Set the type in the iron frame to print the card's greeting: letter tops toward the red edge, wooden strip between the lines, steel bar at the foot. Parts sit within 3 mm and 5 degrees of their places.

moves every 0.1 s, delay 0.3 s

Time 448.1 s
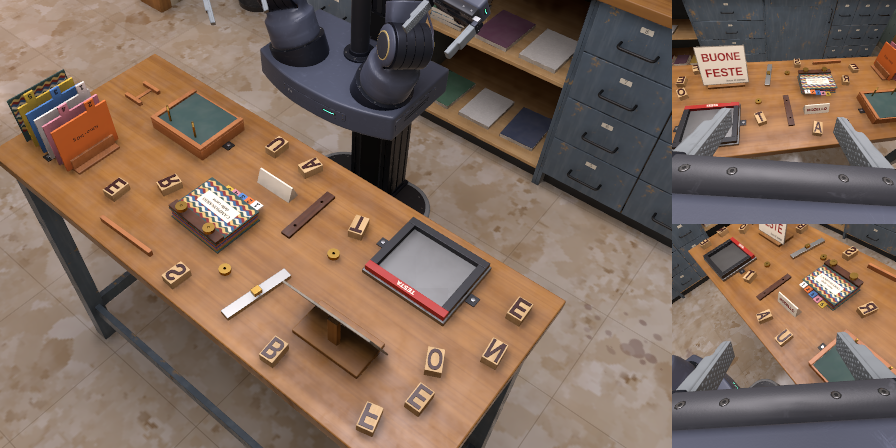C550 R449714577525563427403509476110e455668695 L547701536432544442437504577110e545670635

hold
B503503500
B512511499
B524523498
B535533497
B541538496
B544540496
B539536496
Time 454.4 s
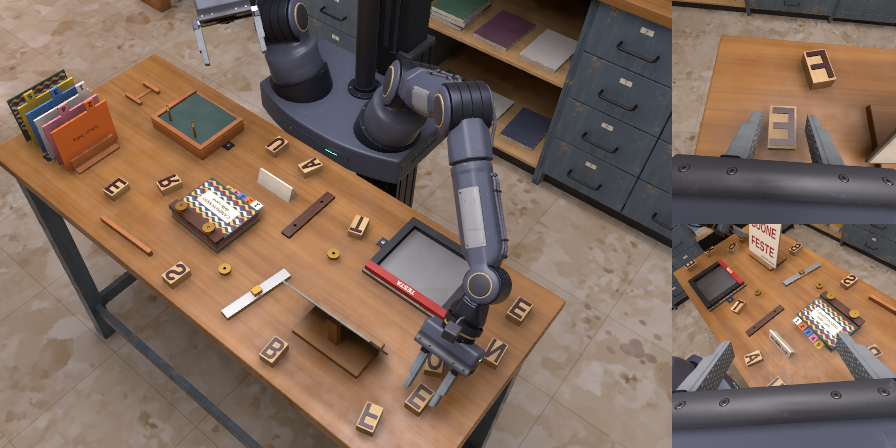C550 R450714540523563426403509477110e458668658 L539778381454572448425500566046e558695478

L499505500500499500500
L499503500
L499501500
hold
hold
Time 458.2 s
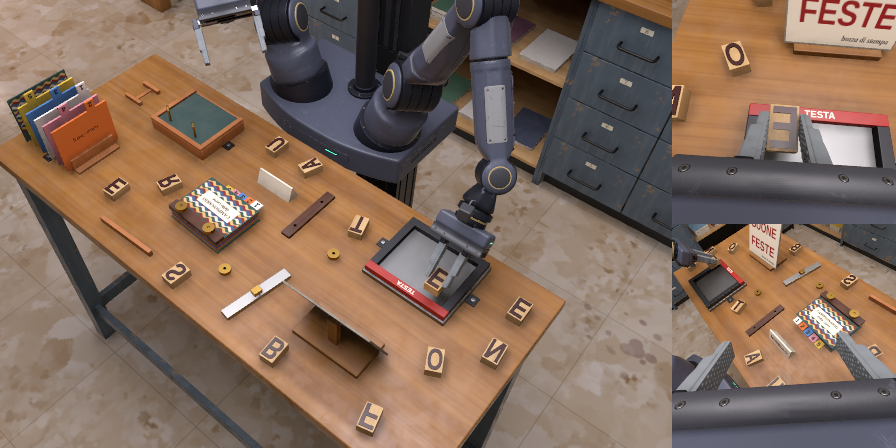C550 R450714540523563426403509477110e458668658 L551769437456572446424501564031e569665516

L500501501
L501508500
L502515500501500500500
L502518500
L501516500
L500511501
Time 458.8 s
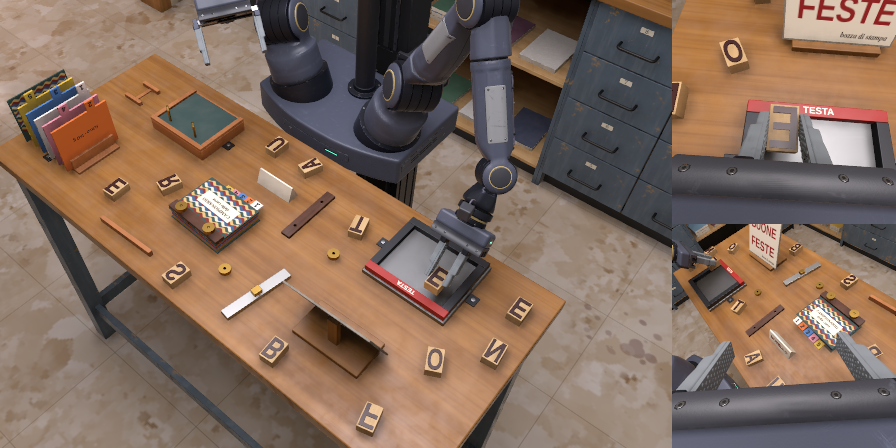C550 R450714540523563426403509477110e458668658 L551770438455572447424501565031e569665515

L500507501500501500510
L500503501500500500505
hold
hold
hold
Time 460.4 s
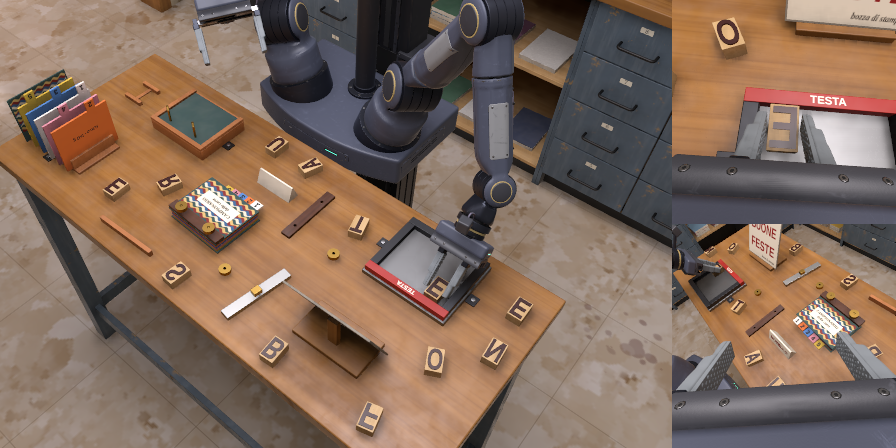C550 R450714540523563426403509477110e458668658 L552778437455572447424500565036e571669509

L512474487499498500500
L522474477500496500507
L532482466500494500500
L537493461500494500503
L540501458500494500500
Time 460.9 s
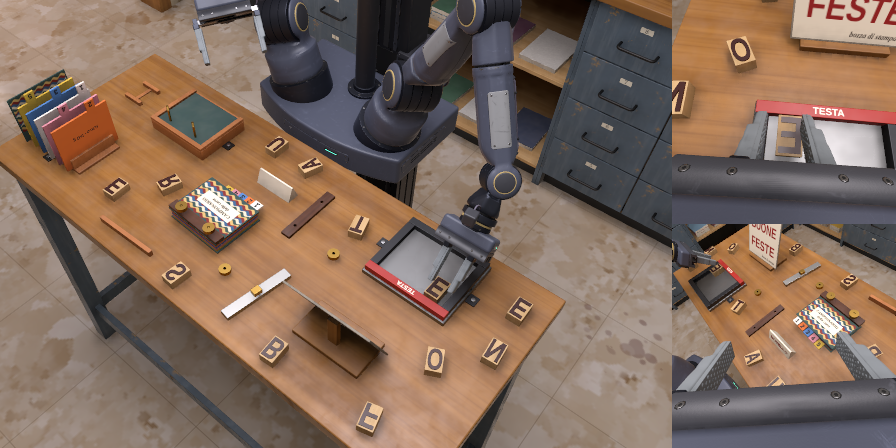C550 R450714540523563426403509477110e458668658 L554769434456572446423500563042e569666513

L538504459500495500500
L531512464499495500500
L522519470499495500500
L511521478
L502519484
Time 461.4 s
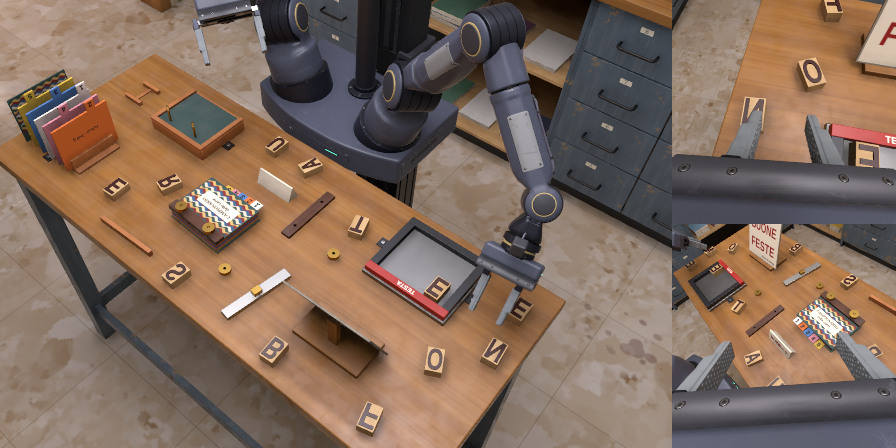C550 R450714540523563426403509477110e458668659 L573767413461572443417500556046e571673503

L498510493
L498503498
hold
hold
hold
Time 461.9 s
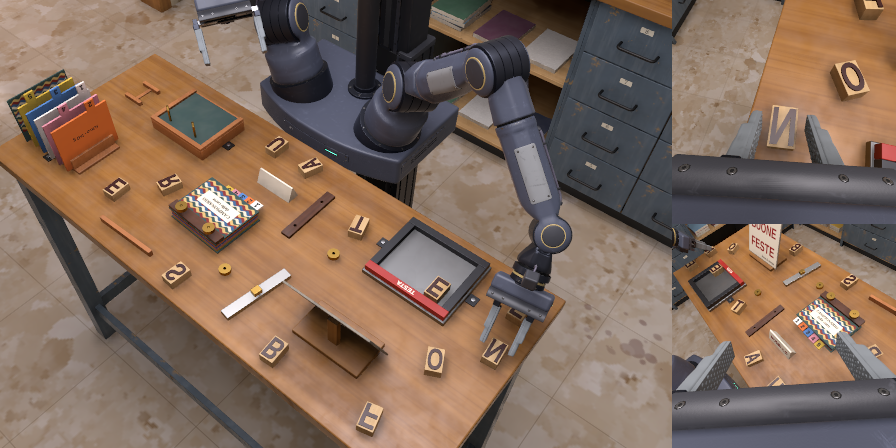C550 R450714540523563426403509477110e458668659 L577776404463572441415500553046e573683492

hold
L500498502
hold
hold
L499499501
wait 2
L500500501
L500502500500501500500
L499504500500502500500
L499505500500503500500e506506497
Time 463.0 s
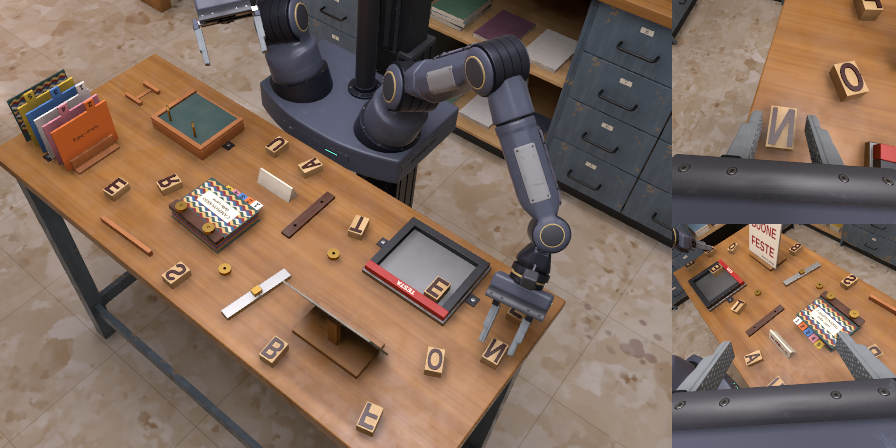C550 R450714540523563426403509477110e458668658 L576776404463572441415500553046e573682493

L499505500500503500500
L499505500
L499505499500501500500
L499504499
L499503500
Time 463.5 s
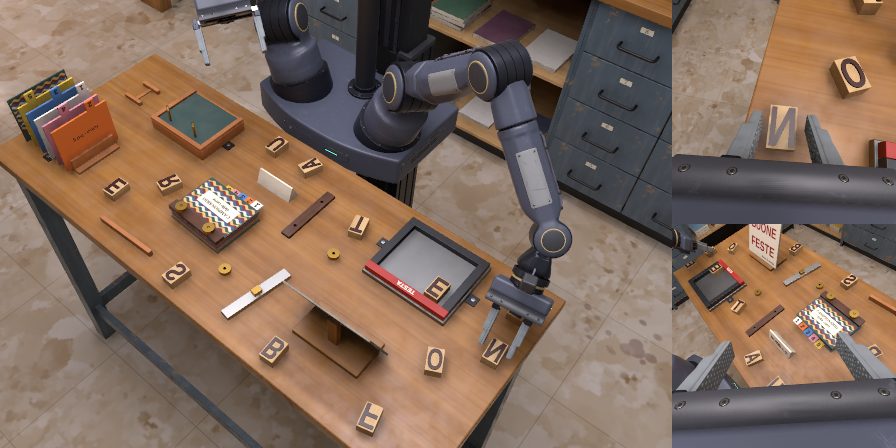C550 R450714540523563426403509477110e458668658 L576778404462572442417500555046e574684491

hold
hold
L500499501
L500499501500501500477
hold
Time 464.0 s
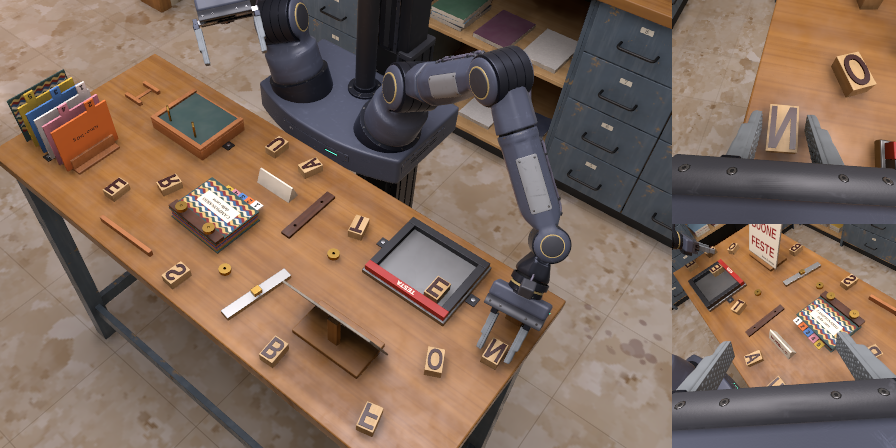C550 R450714540523563426403509477110e458668658 L576781403461572443417500556046e575686490

hold
hold
hold
hold
hold
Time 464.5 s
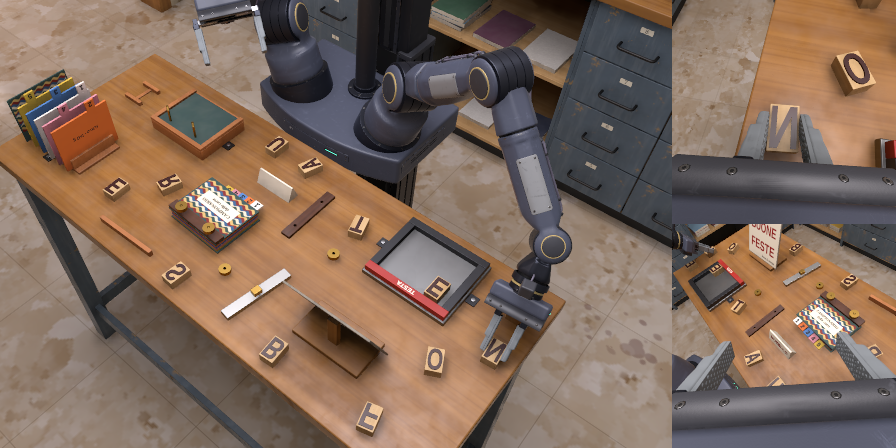C550 R450714540523563426403509477110e458668658 L576781403460572443418500557031e575686490

hold
L499490502
L497481504
L491472511500501500500
L485470520500502500500
L477476530500503500500
L471486538500503500500
L467494541500503500500
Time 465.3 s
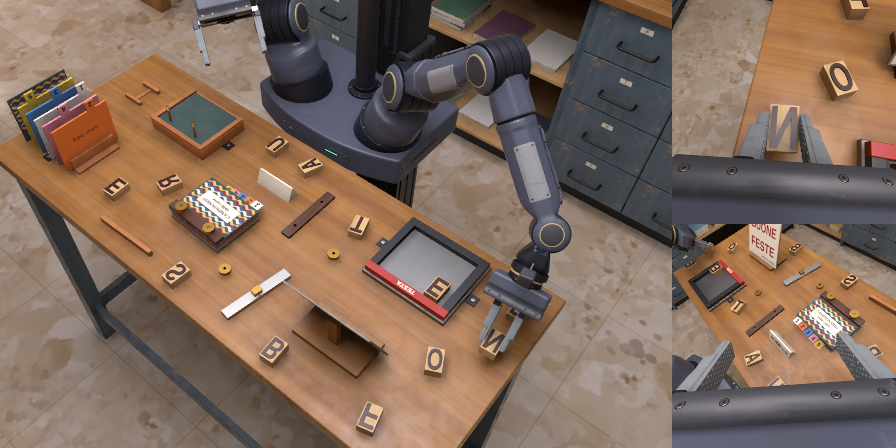C550 R450714540523563426403509477110e458668658 L573773406460572443418500558031e573682493

L466498542500503500500
L467499542500503500500
L467499541500503500500
L468500541500503500500
L470501537501503500500
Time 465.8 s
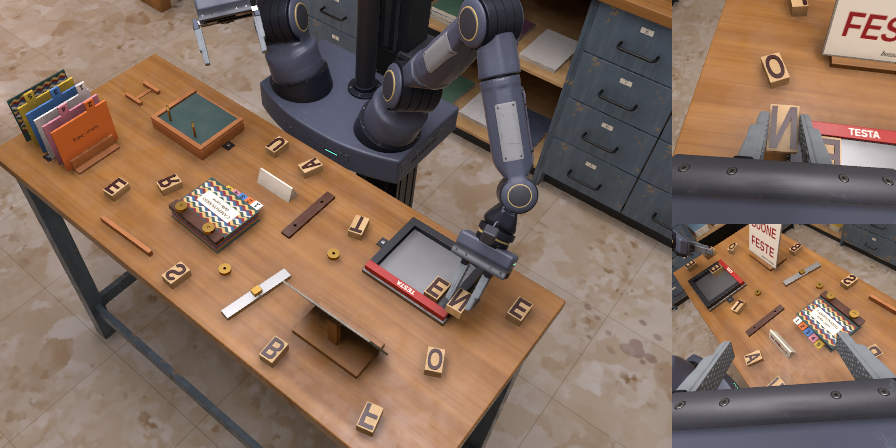C550 R450714540523563426403509477110e458668658 L560768423458572445421500561031e570669508

L478501528501503501500
L485502519
L493502510500501500500
hold
hold
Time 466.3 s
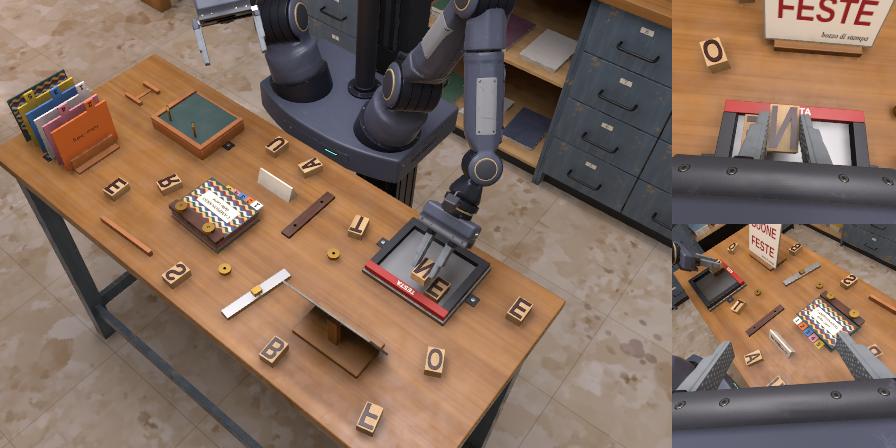C550 R450714540523563426403509477110e458668658 L544769443455572447424500565031e568663520

hold
hold
hold
L501500500
hold
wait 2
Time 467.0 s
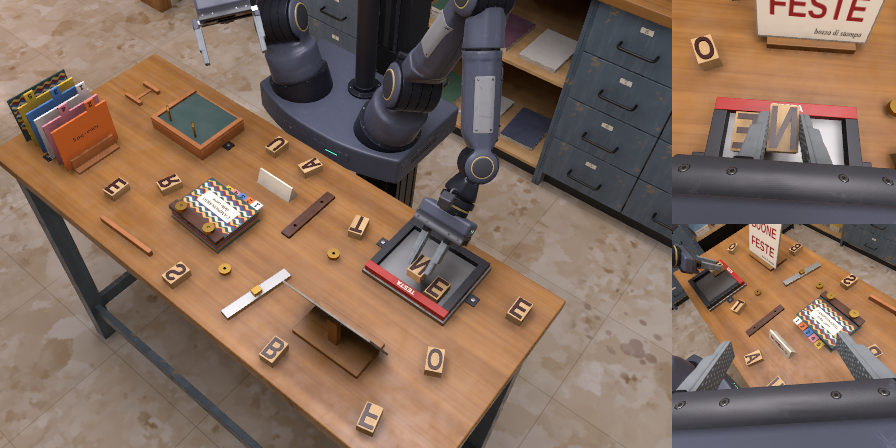C550 R450714540523563426403509477110e458668658 L543769445455572448424500566031e568663520

L499507501
L498514501
L499517501
L501514501
L502508499
L504504497
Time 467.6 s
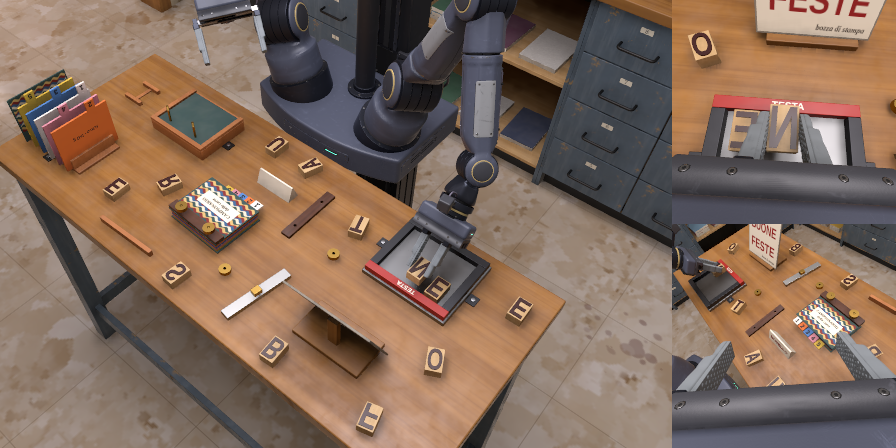C550 R450714540523563426403509477110e458668658 L543772444455572448424500566031e569664518

L506503496
L506504496
L505503497
L503502498500500500510
L501500500500500500505
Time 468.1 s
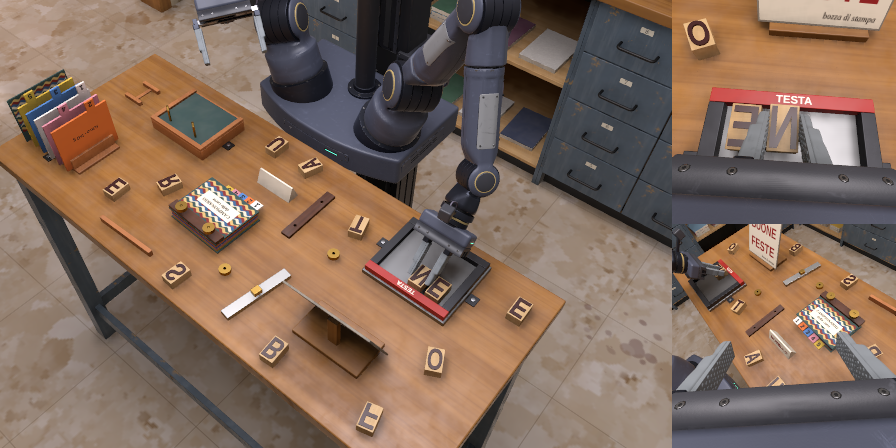C550 R450714540523563426403509477110e458668658 L544777443455572448424500566031e569667513

hold
hold
hold
hold
hold
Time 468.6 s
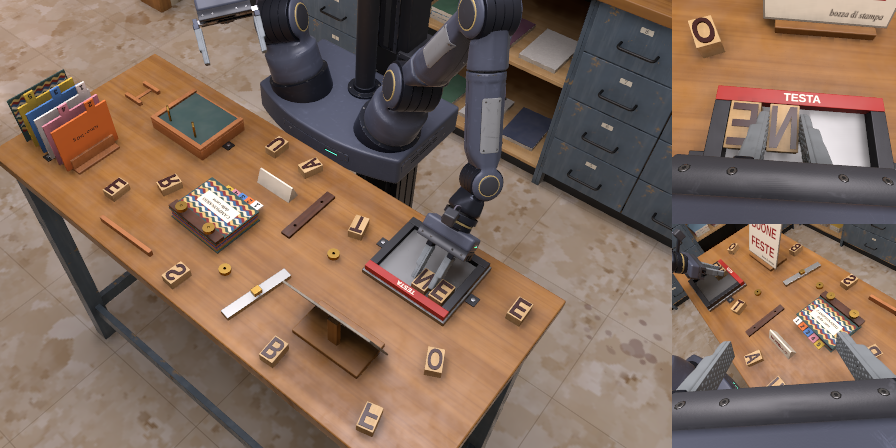C550 R450714540523563426403509477110e458668658 L546778442455572448424500566036e570667511

hold
L500498501
L499495501
L499487500
L500479496500499500504
L502473483500493500500
L503474469500486500507
L504483455499482500500
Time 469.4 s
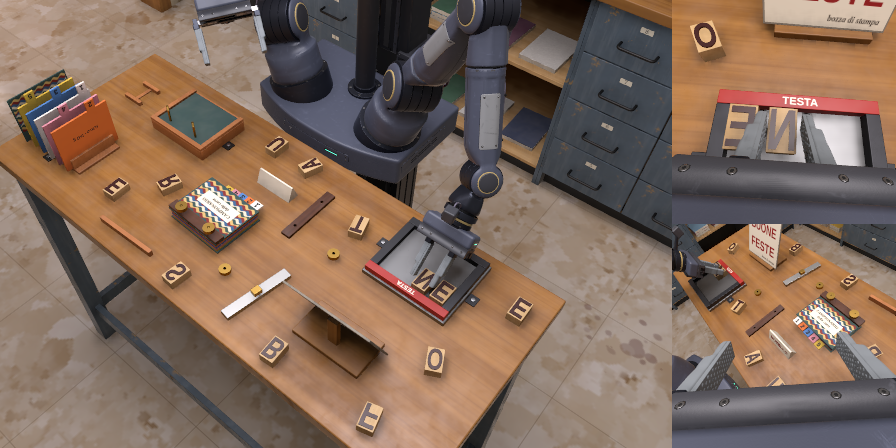C550 R450714540523563426403509477110e458668658 L545775442455572448424500565036e569666513

L505493446499481500510
L506501443500481500500
L506505444500482500500
L504512453499484500500
L503518463499487500500
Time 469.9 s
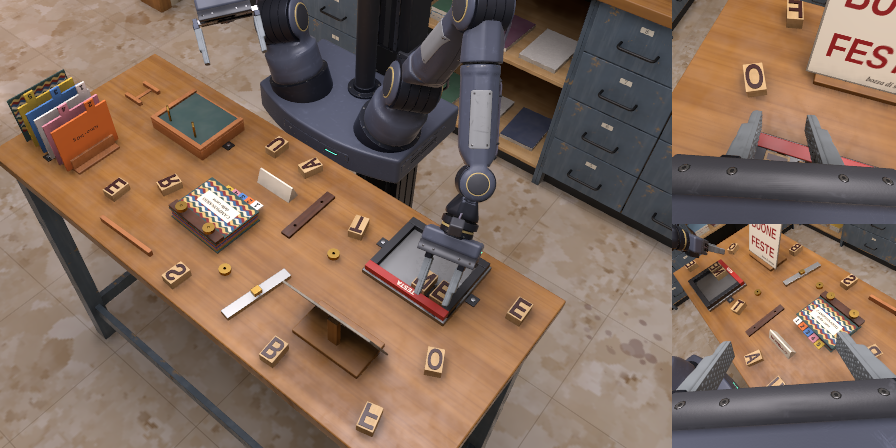C550 R450714540523563426403509477110e458668658 L547767422470572438410500544046e567666513

L501520475500492500500
L499517483
L499510492
hold
hold
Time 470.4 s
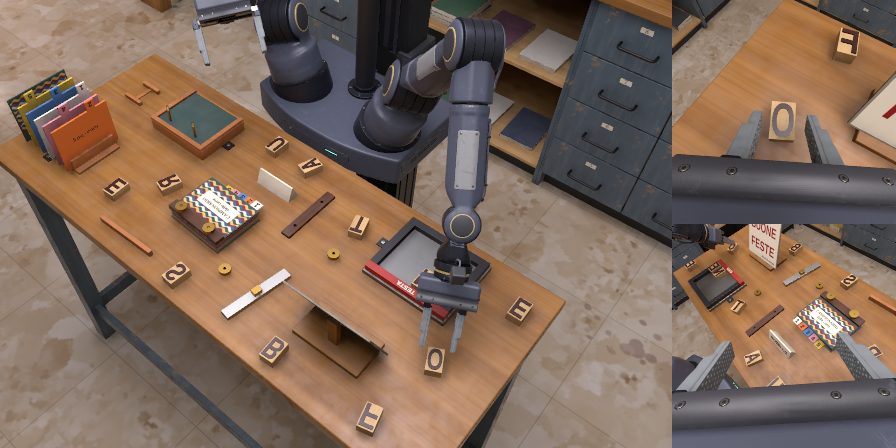C550 R450714540523563426403509477110e458668659 L548773402483572433403500524046e562675497

hold
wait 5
L500500501
L499502500
L499504499
L499505499
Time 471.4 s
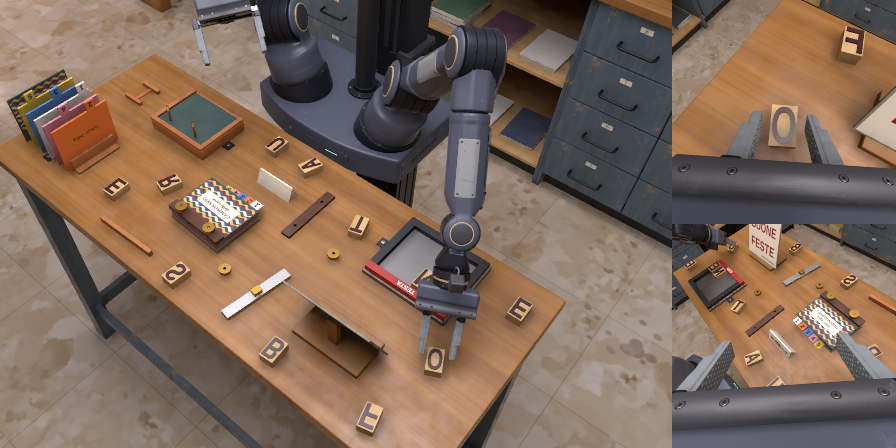C550 R450714540523563426403509477110e458668658 L548776400484572433403500523046e563677494

L500505499
L500505499
L500504499
L500504499e516509498
L500503499e516508499
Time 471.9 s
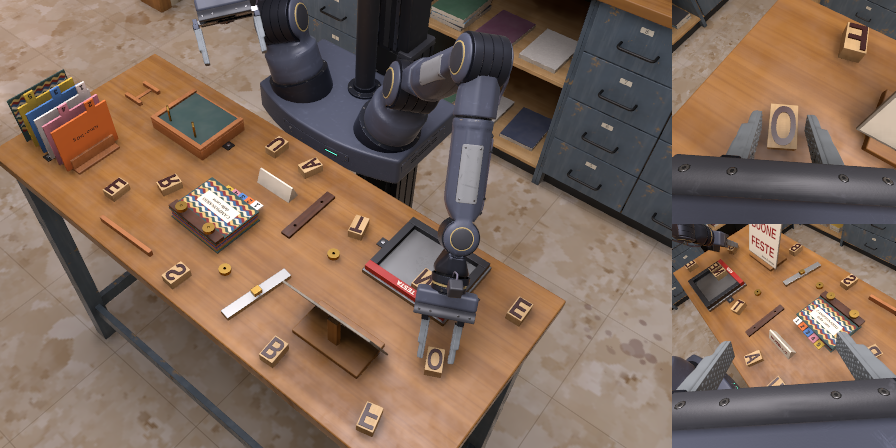C550 R450714540523563426403509477110e458668658 L548779399484572433403500523046e565679492

Le509505499
hold
L499499501
L500499501499500500477
hold
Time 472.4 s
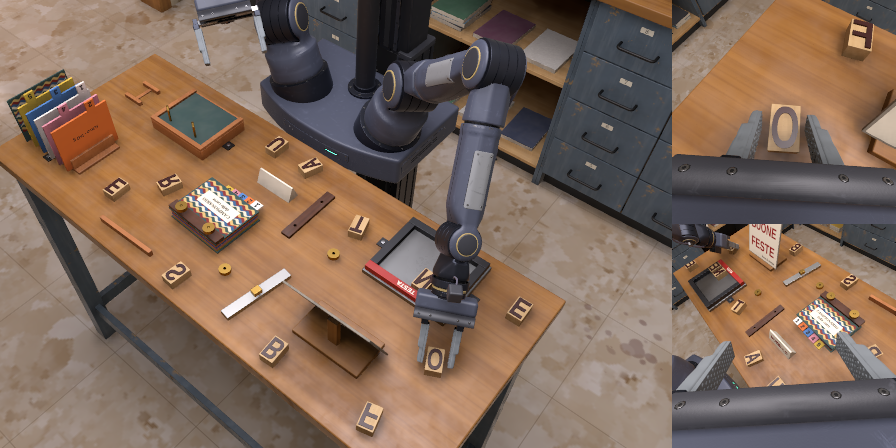C550 R450714540523563426403509477110e458668658 L548781399484572433403500523046e571683491

hold
hold
hold
hold
hold
